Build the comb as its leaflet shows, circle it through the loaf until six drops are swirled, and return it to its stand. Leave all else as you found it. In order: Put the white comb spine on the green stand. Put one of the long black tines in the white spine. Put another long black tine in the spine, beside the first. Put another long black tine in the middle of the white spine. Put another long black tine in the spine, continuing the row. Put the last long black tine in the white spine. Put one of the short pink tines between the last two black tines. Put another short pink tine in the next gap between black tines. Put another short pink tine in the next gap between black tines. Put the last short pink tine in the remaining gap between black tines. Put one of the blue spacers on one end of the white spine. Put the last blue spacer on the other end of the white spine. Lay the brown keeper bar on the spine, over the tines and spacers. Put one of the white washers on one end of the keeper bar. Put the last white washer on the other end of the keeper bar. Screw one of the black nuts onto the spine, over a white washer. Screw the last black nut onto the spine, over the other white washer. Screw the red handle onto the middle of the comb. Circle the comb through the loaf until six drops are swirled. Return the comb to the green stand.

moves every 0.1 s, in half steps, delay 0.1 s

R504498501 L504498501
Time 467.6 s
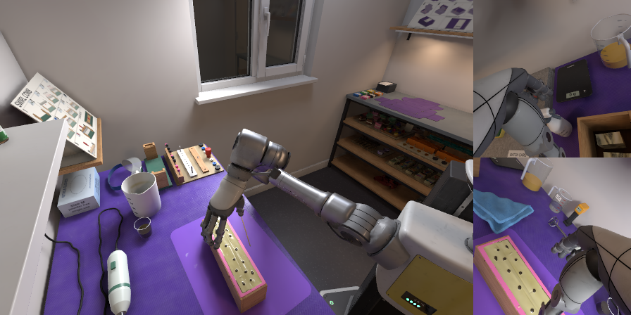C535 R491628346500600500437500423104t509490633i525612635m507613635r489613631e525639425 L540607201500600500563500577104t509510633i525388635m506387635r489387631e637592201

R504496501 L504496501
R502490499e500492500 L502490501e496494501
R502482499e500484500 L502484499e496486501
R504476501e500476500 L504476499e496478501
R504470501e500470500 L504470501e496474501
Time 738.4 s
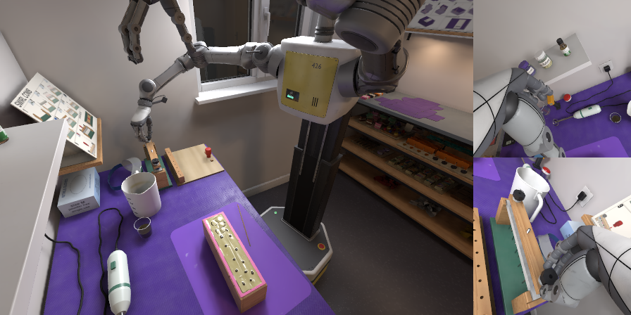C535 R389635484500600500468500405024t515530634i527571636m507569635r489546560e452557565 L460520373500600500575500566104t509510633i525388635m506387635r489387631e557504356

Rt499496500i500504500m500504500
Rt499495500i499505500m500507500r500498504
Rt499497500r500499506
Rm500503500r500499506
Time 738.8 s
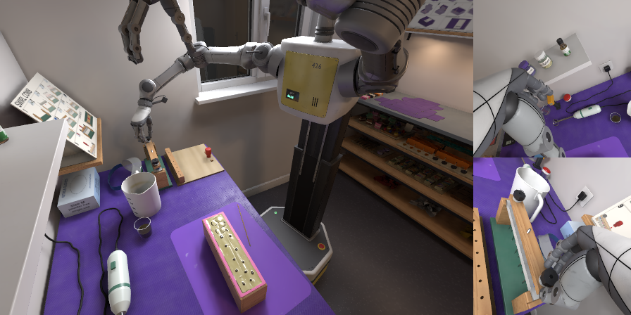C535 R389635484500600500469500405033t514526634i526575636m507576635r489545564e452557565 L460520373500600500575500566104t509510633i525388635m506387635r489387631e557504356

Rr500499506
R503498499m500499500r500499505
R503498499500486500500
R503496499502444501500
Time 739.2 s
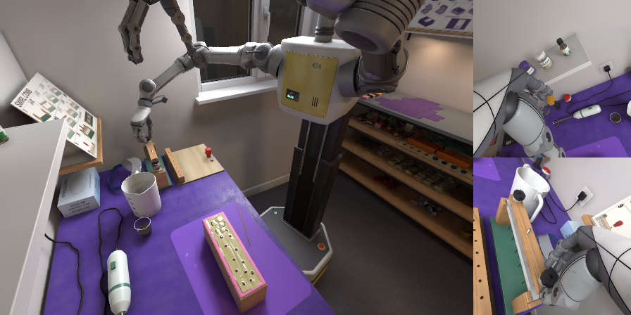C535 R389635483500600500472500404034t514526634i526576636m507576635r489544570e452558565 L460520373500600500575500566104t509510633i525388635m506387635r489387631e557504356

R503498499502406501500
R501498498500390500500r500499501
R502498497500388500500
R505498496501388498500
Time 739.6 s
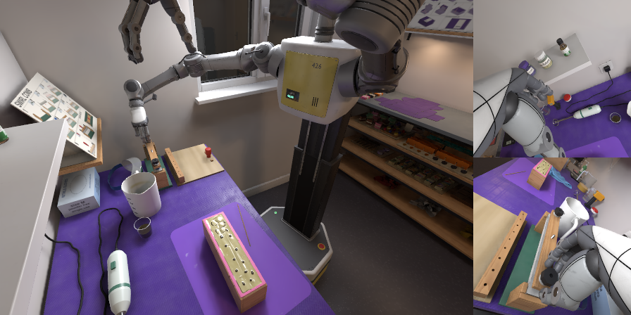C535 R388635484499600499546500411033t514526634i526576636m507575635r489543571e445568548 L460520373500600500575500566104t509510633i525388635m506387635r489387631e557504356

R506496497503386499500
R506494497503386499500
R508492498504388500500
R508492498504388500500
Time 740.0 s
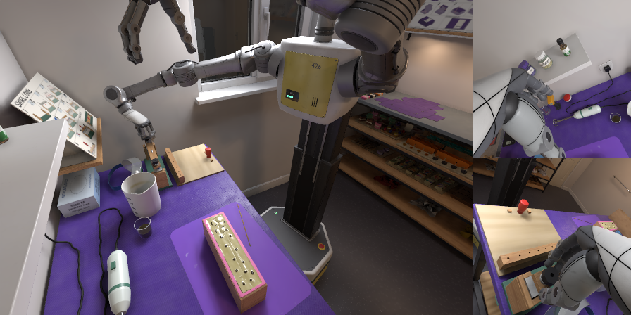C535 R388635483500600498597499476033t514526634i526576636m507575635r489543572e438569518 L460520373500600500575500566104t509510633i525388635m506387635r489387631e557504356

R507494499503386502500
R507494499505388503500
R508494502505386503500
R508494502503388502500
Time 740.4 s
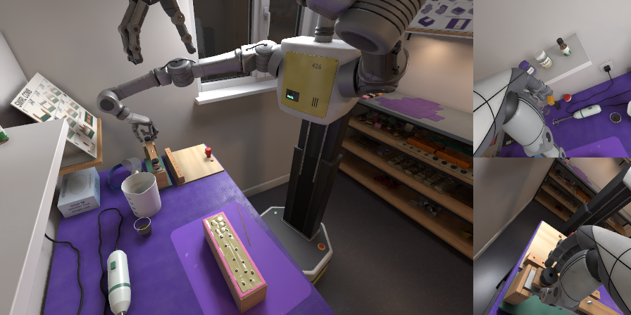C535 R389635483500600499582501557033t514526634i526576636m507575635r489543572e437562510 L460520373500600500575500566104t509510633i525388635m506387635r489387631e557504356

R506496501502388501500
R504496500502388501500
R504496500502388501500
R504496500502388501500
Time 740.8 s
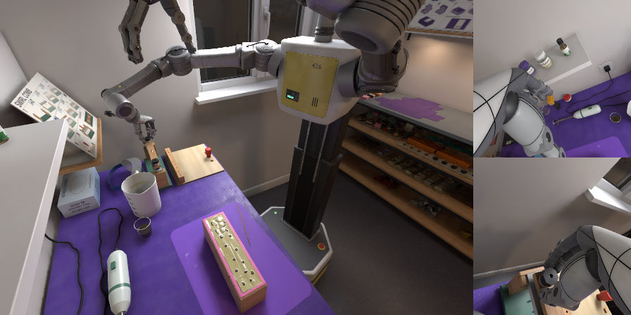C535 R389635483500600499511501599033t514526634i526576636m507575635r489543572e437551518 L460520373500600500575500566104t509510633i525388635m506387635r489387631e557504357

R503496502502390501500
R503494502500390500500
R506496501500390500500
R504496500499390502500
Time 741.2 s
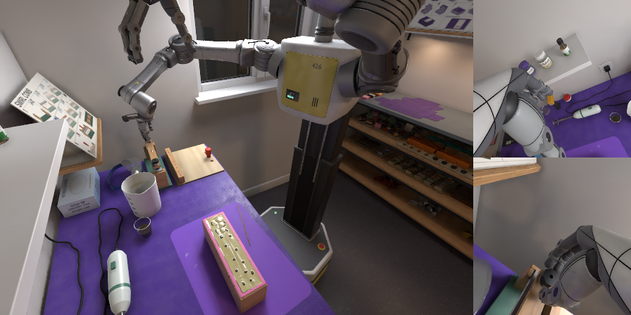C535 R389635483500600500433500574033t514526634i526576636m507575635r489543572e439541533 L460520373500600500575500566104t509510633i525388635m506387635r489387631e557504357

R503496502497390501500
R503496502498390499500e528472576
R503496502498394499500
R502496501497404501500
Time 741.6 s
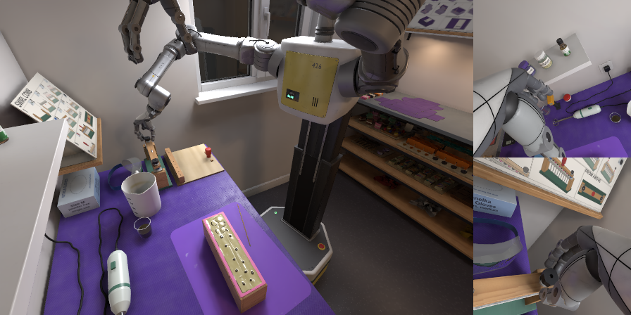C535 R389635483501600502400501500033t514526634i526576636m507575635r489543572e445535549 L460520373500600500575500566104t509510633i525388635m506387635r489387631e557504356

R503498502496414500500e520490539
R501498503496438500500t501504500i500494499m500497500
R497494501495470502500t501506500i500493499m500495500
Ri500494500m500495500
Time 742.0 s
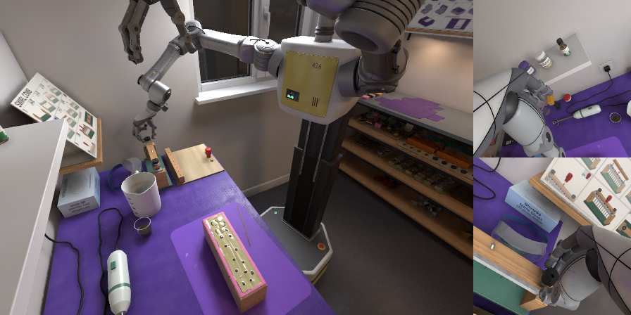C535 R389635483500600501411500454026t515529634i526571635m507573635r489543572e448533556 L460520373500600500575500566104t509510633i525388635m506387635r489387631e557504356

R502496501498502499500t501505500i499500500m500495500
Rt500503499i499499499m500499499r500500499
Rt501510497i499495498m500496498r500500497
Rt501513496i499492498m500494497r500500497
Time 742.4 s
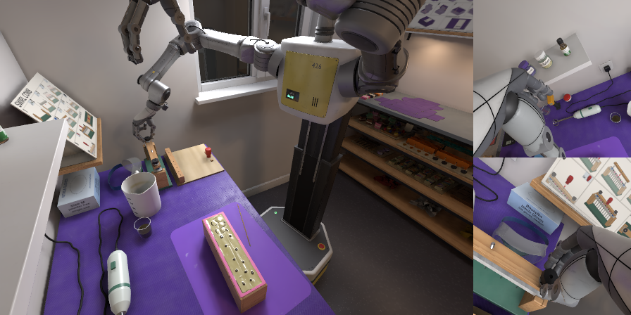C535 R389635484500600500411500455022t516532634i525571635m507570635r489543570e448534556 L460520373500600500575500566104t509510633i525388635m506387635r489387631e557504356

Rt500510497i499494499m500496498r500500497
R505498498500520500500t500511497i499493498m500495498r500500497
R505500498500556500500t500511497r500500497e487514479
R504500497500584500500t500512497i499492498r500500497
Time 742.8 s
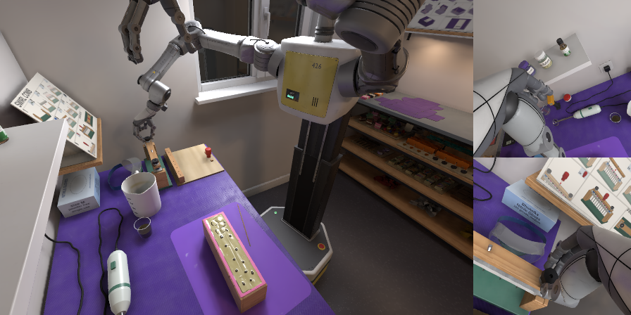C535 R389635484501600500404501473021t516533634i526570635m507570634r489543566e447534555 L460520373500600500575500566104t509510633i525388635m506387635r489387631e557504356

R503500499502600501500t500514496i499491498m500494498r500501497
R504500497502608501500t501515495r500501497
R504500497502612501500t501515495r500501497
R503500499503614499500t501515495r500501498
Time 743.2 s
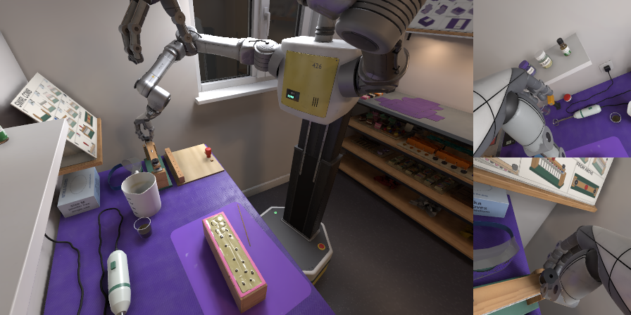C535 R389635483500600498413501549020t516533634i526570635m507569634r489544562e441540541 L461520373500600500575500566104t509510633i525388635m506387635r489387631e557504356

R503500499503614499500t501515496e472536399
R503500499503614499500t501516496r500502499
R503500499503612499500t501516496e483542408
R504500500501612498500t501516495
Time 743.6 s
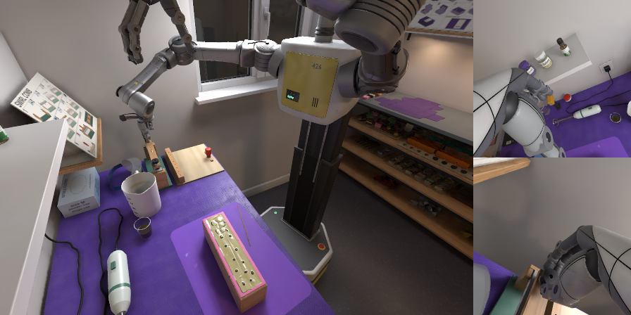C535 R389635483499600499479501598020t516533634i526569635m507569634r489546561e437547524 L460520373500600500575500566104t509510633i525388635m506387635r489387631e557504357

R504500500501612498500t501516495
R504500500501614498500t501516495
R504500500501612498500t501516495
R504500500500612500500t501516495
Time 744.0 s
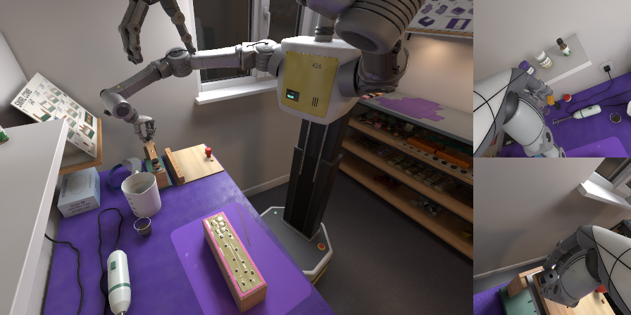C535 R389635483500600500559500581020t516533634i526569635m507569634r489547560e437557512 L460520373500600500575500566104t509510633i525388635m506387635r489387631e557504356

R504500500500612500500t501515495
R504500500500612500500t500515495
R506500501500612500500t500515495i498491497
R506500501499614502500t500515495
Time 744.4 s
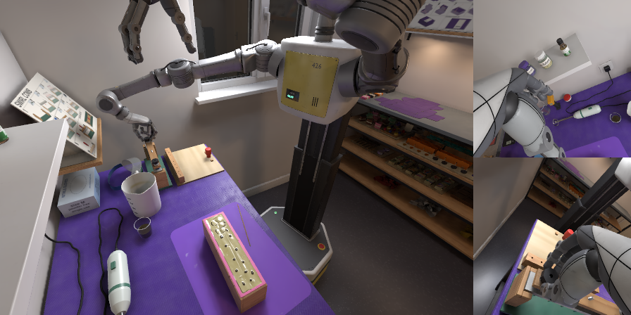C535 R388635483500600501600500510020t516533634i526570635m507569634r489547560e438567508 L460520373500600500575500566104t509510633i525388635m506387635r489387631e557504356

R507502504499614502500t500515495
R506500506497614501500t500515496m499495499
R506500506497614501500t500516496
R505500503497614501500t500516496
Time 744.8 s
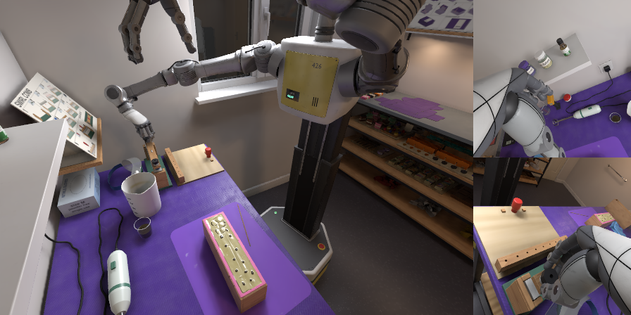C535 R388635483500600502573501432020t516533634i526569635m506569634r489547560e441569534 L460520373500600500575500566104t509510633i525388635m506387635r489387631e557504356

R505500503497614501500t500516496
R503500502495614502500t500515495
R503500502496614503500t500515495
R506500501496606503500t500515495
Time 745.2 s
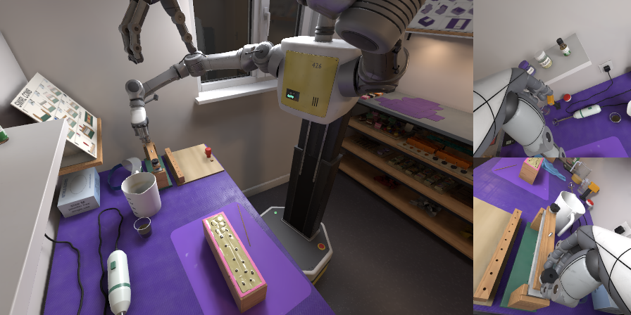C535 R389635483500600502498502400020t516533634i526570635m506569635r489547560e450563560 L461520373500600500575500566104t509510633i525388635m506387635r489387631e557504356

R504498500495566502500t500515495
R504498500496524500500t500515495
Rt500515496
Rt500515496
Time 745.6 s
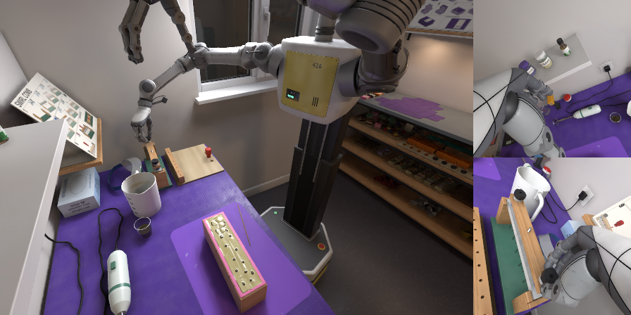C535 R389635484501600500468500405020t516533634i526570635m506569635r489547560e452558565 L460520373500600500575500566104t509510633i525388635m506387635r489387631e557504356

Rt500511497i499493499m500496499
Rt500504499i500498500m500499500
Rt500499500i500500499m500501500
Ri500501500
Rt500499500m500501500
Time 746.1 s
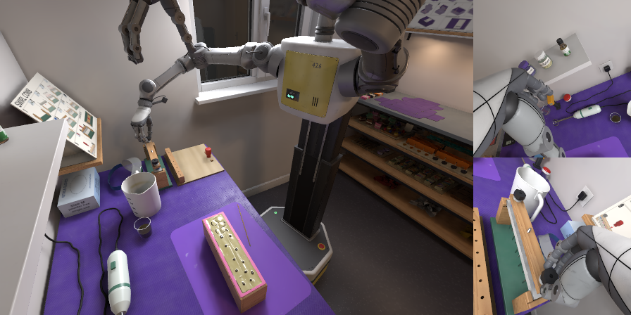C535 R389635484501600500469500405023t515531634i526572635m506570635r489547560e452558565 L460520373500600500575500566104t509510633i525388635m506387635r489387631e557504356

Ri500501500m500501500
Rt500497500i500503500m500503500
Rt499496500i500504500m500504500
Rm500504500r500499501
Ri499501500r500498505
R503496499499492502500t500499500r500499506
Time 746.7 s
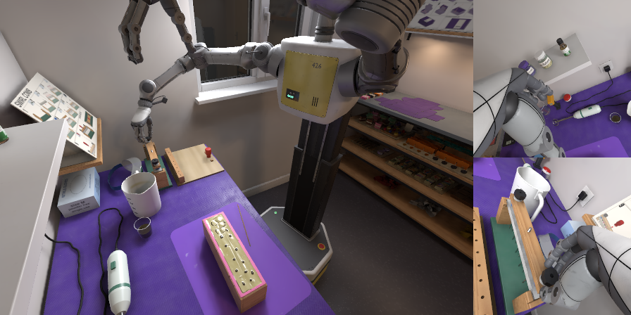C535 R389635484501600500469500405032t515527634i526576635m506575635r489546561e452558565 L460520373500600500575500566104t509510633i525388635m506387635r489387631e557504356

R503496499502454501500t500499500r500499506
R502496501502412501500t500499500m501500500r500499505
R501494498500392500500t500499500r500499504
R502496497500386500500
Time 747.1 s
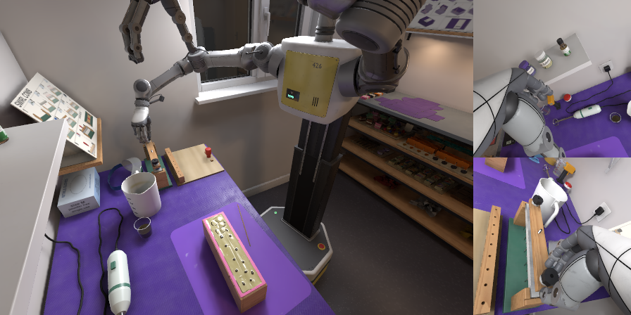C535 R389635484499600500512500401033t515527634i525575635m507575635r489544569e448567555 L461520373500600500575500566104t509510633i525388635m506387635r489387631e557504356

R502496497501386498500
R504496497503388499500r500500501
R506494497503388499500
R508492498504386500500
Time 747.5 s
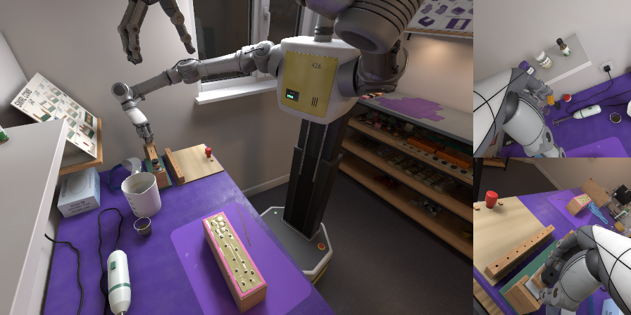C535 R388636483500600498583499444033t515526634i525575635m507575635r489544571e440570527 L460520373500600500575500566104t509510633i525388635m506387635r489387631e557504356

R508492498504388500500
R507492499504388500500
R507492499503386502500
R507494499503386502500
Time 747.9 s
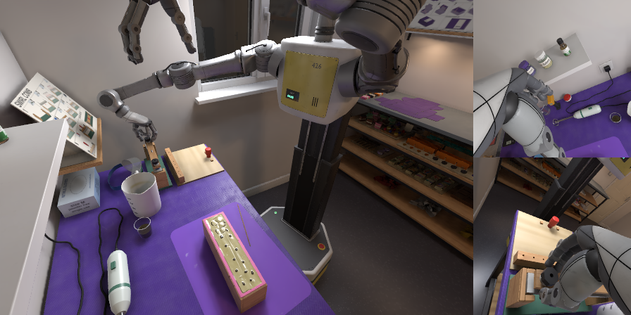C535 R388635483500600498597500524033t515526634i525575635m507575635r489544571e438565509 L460520373500600500575500566104t509510633i525388635m506387635r489387631e557504356

R507494504503388502500
R506494501503388502500
R506496501502388501500
R504496500503388499500
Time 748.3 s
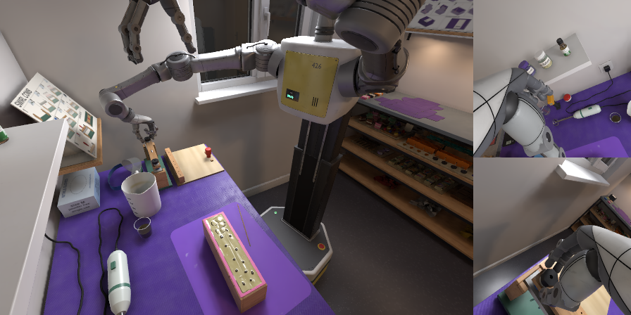C535 R389635483500600499546501589033t515526634i525575635m507575635r489544571e437554515 L460520373500600500575500566104t509510633i525388635m506387635r489387631e557504356

R503496502502388501500
R504496500500390500500
R506496501500390500500
R504494500500390500500
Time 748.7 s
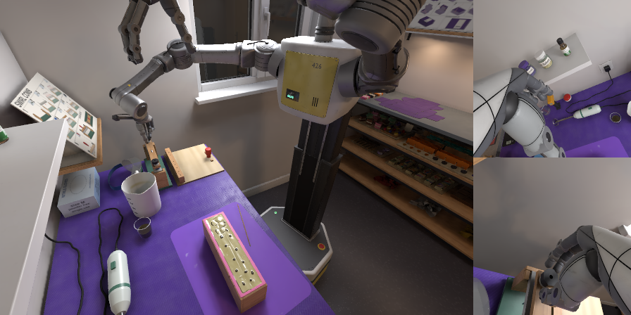C535 R389635483501600500463500593033t515526634i525575635m507575635r489544571e438544528 L460520373500600500575500566104t509510633i525388635m506387635r489387631e557504356

R503496502499390502500
R503496502497390501500
R503498502498390499500
R503498502498392499500
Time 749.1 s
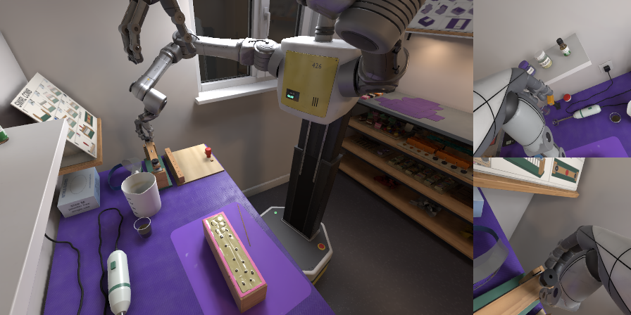C535 R389635483501600501406500534033t515526634i525575635m507575635r489544571e443538545 L460520373500600500575500566104t509510633i525388635m506387635r489387631e557504356

R503496502497400501500
R503496502496410500500e522486542
R501496503496430500500t500502500i500497500m500497500
R497494501495466502500t501504500i500495500m500495500
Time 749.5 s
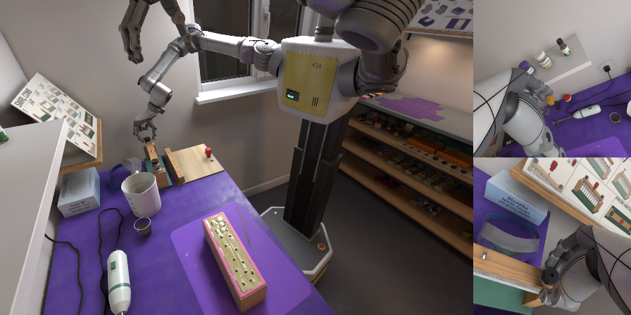C535 R390635483501600502407501463033t515526634i525575635m507575635r489544571e448535556 L460520373500600500575500566104t509510633i525388635m506387635r489387631e557504356

Ri500495500m500495500
Rt501503500i500495500m500495500
Rt500503500i500499500
R503498502500500500500m499500500
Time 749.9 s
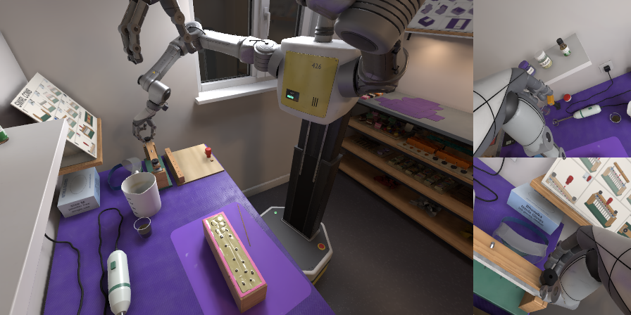C535 R389635483500600500411500455024t515530634i526570636m507570636r489544571e449535557 L460520373500600500575500566104t509510633i525388635m506387635r489387631e557504356

Ri500497499m500498499
Rt500507498i499493498m500495498r500500498
Rt501513496i499490497m500492497r500500497
Rt500510497i499493498m499494498r500500497
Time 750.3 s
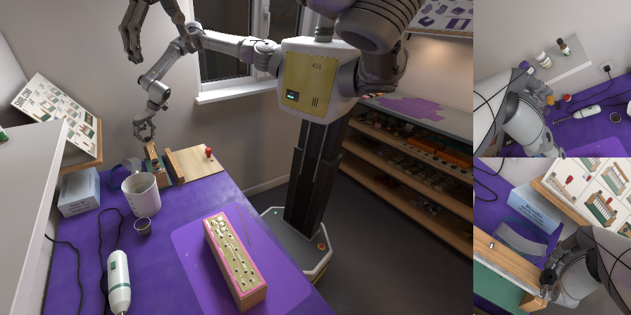C535 R389635484500600500411500455021t515532634i526570635m507568635r489544570e449535557 L460520373500600500575500566104t509510633i525388635m506387635r489387631e557504356

R504498500500518500500t500510497i499492498r500500497
R505500498501552498500t500510497r500500497
R505500498500580500500t500510497m500495498r500500497
R504500497502598501500t500512497i498491498m500494498r500501497
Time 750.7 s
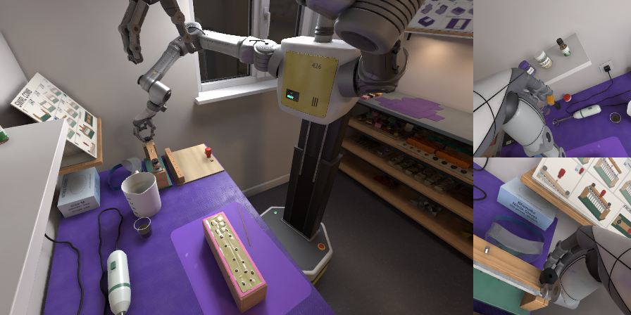C535 R389635484501600500402501479020t516532633i526570635m506567635r489544566e447536553 L460520373500600500575500566104t509510633i525388635m506387635r489387631e557504356

R504500497502608501500t500513497i498490498r500501497
R504498497502612501500t500515496i498490497m500494498r500501497
R504500497503614499500t501515496r500501497
R504500497503614499500t501516495
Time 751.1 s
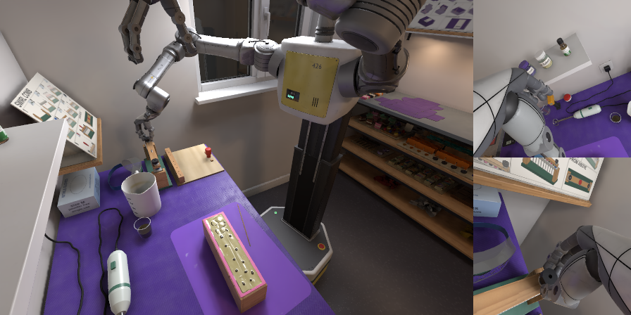C535 R389635484500600499417501556019t516532634i526568635m506567635r489545562e440542538 L460520373500600500575500566104t509510633i525388635m506387635r489387631e557504357

R504500497503612499500t501516496r500501499e477538402
R504500497503612499500t500516496r500501499
R504498497503614499500t500516495
R503500499501612498500t500516495
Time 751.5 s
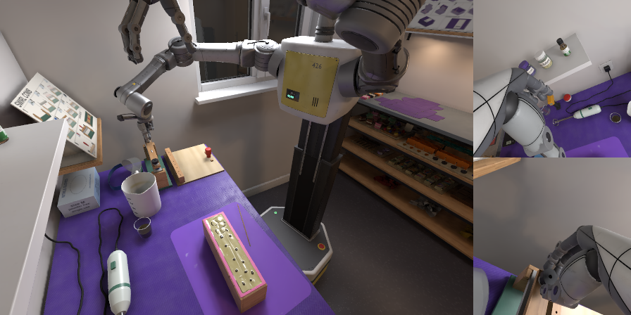C535 R389635483500600499487501599019t516532634i526568635m506566635r489546560e437550521 L460520373500600500575500566104t509510633i525388635m506387635r489387631e557504356

R503500499500612500500t500516495
R503498499500614500500t500515496
R504500500500614500500t500515496
R504500500500612500500t500515496
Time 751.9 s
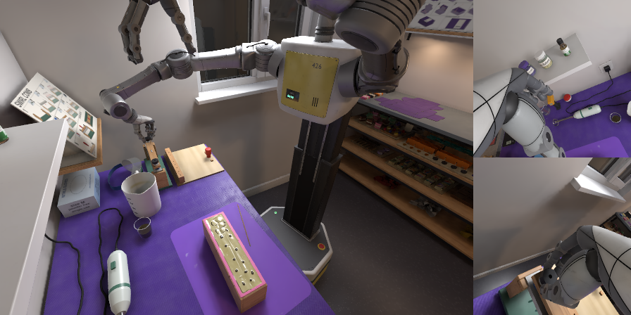C535 R389635483500600500566500575019t516532634i526569635m506567635r489547560e437561510 L460520373500600500575500566104t509510633i525388635m506387635r489387631e557504356

R504500500500612500500t500516496
R505500503500612500500t500515496
R505500503500614500500t500515495
R505500503499614502500t500515495
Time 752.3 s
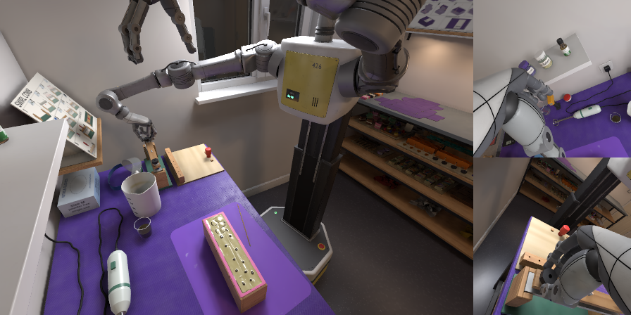C535 R388635483500600501600500501019t516532634i526569635m506567635r489547560e438568512 L460520373500600500575500566104t509510633i525388635m506387635r489387631e557504356

R507500504497612501500t500515495
R506500506497612501500t500515495
R504500505497614501500t500516496
R505500503497616501500t500516496
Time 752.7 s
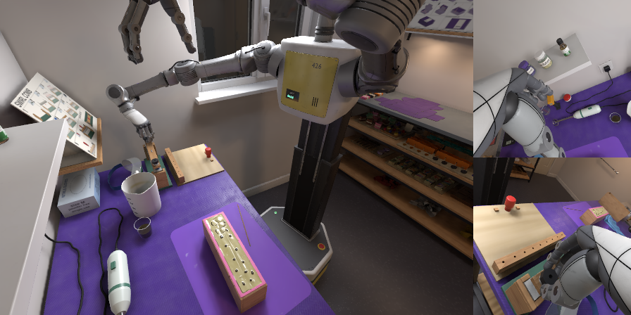C535 R388635483500600502568502427019t516532633i526568635m506566635r489547560e443570541 L460520373500600500575500566104t509510633i525388635m506387635r489387631e557504356

R505498503495614502500t499516496
R505498503495614502500t499516496
R505500503497608501500t499516495m500495498
R506498501496570503500t499515495
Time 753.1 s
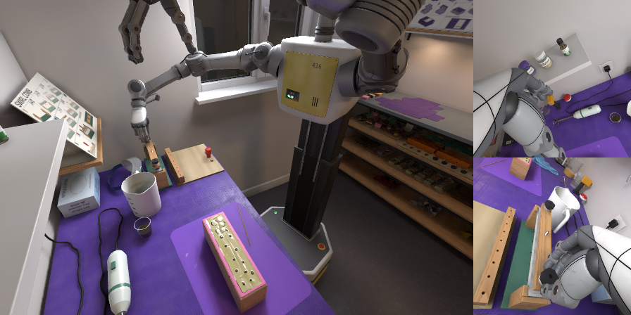C535 R388635484501600502489502401019t516532634i526569635m506567635r489547560e451562563 L460520373500600500575500566104t509510633i525388635m506387635r489387631e557504356

R507498499496528503500t499515495
Rt499515495
Rt499515495
Rt499515495
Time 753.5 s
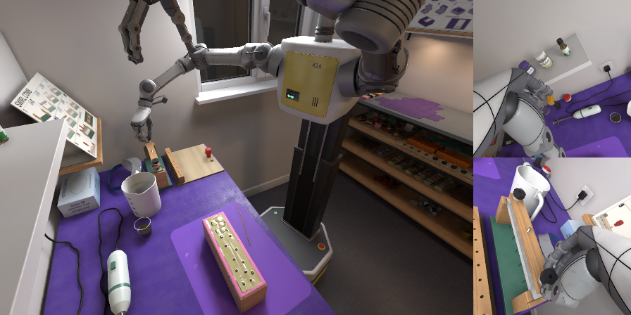C535 R389635484500600500468500405019t516532633i526569635m506567635r489547560e453559566 L460520373500600500575500566104t509510633i525388635m506387635r489387631e557504356

Rt499512497i499492498m500496499
Rt500505499i499497499m500498499
Rt500499500i500501500m500501500
hold
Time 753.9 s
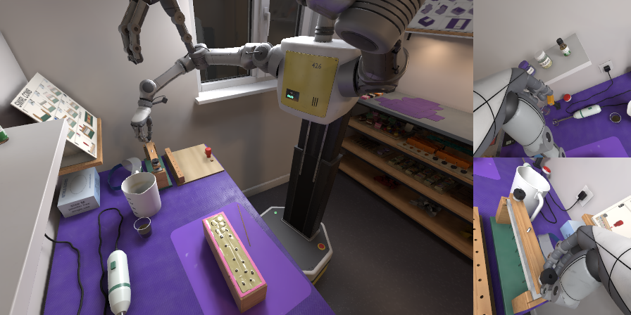C535 R389635484500600500468500405021t515531634i526570635m506567635r489547560e453559566 L460520373500600500575500566104t509510633i525388635m506387635r489387631e557504356

Ri500501500m500501500
Rt500499500i500501500m500501500
Rt500498500i500503500m500503500
Rt499496500i500504500m500505500
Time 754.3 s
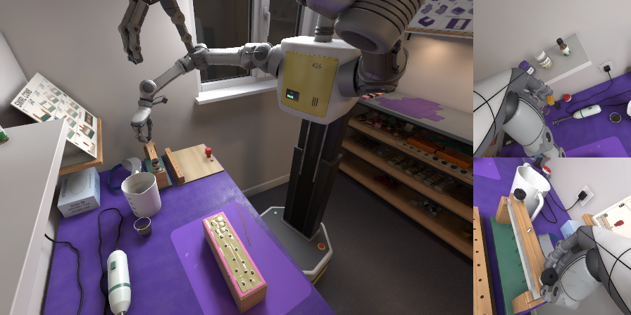C535 R389636484500600500468500405025t515530634i526572635m506570635r489547560e453559566 L460520373500600500575500566104t509510633i525388635m506387635r489387631e557504356

Rt500497500
Rm500503500r500499502
R503498499500494500500m500502500r500499505
R500496500500456500500r500499506
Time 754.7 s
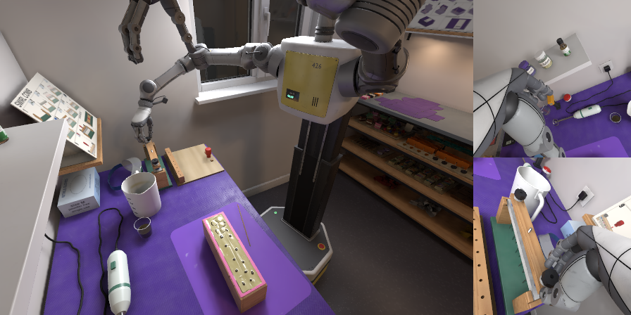C535 R389636483500600500470500405032t515527633i526575635m506575635r489546562e452560565 L460520373500600500575500566104t509510633i525388635m506387635r489387631e557504356

R502496501500412500500t500499500r500499506
R501496498500388500500r500499505
R502498497500382500500r500499504
R505496496503382499500t500499501r500499503
